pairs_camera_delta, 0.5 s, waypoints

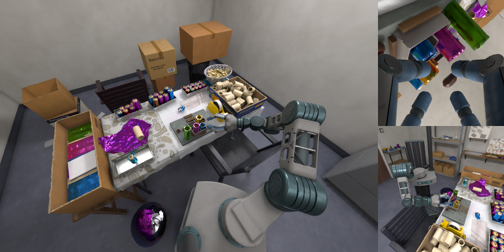R 137 -22 805, -92 -3 38, -28 -62 -73, 46, tips 0 -32 157, 32 0 158, 0 32 158, -33 0 157. Base. Head 19 54. Camera 765, 0 -59 -81

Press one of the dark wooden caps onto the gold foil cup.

position x=+1 y=+3 z=+3 rotation rx=+0.5 ry=-1.3 rz=+1.0 grip=-1 thumb thumb_x=+0 thumb_y=+9 thumb_z=+1 index index_x=-6 index_y=+0 index_z=+1 middle middle_x=+0 middle_y=+9 middle_z=+0 ring ring_x=+6 ring_y=+0 ring_z=+1 | base forward=+0 left=+0 turn_left=+0.0
